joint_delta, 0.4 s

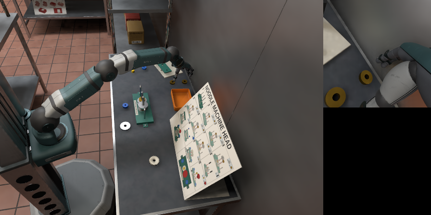R joints -5 56 42 44 0, 828 87 58, -1 0 -100, 100 9 -1, 96, tips 15 -11 123, 24 104 125, 6 105 125. Torso joints 505. Base. Camera 193 -738 883, 36 58 -73, 89 -46 7

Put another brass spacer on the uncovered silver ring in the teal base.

R500507516475500500t500500500i500500500m500500500
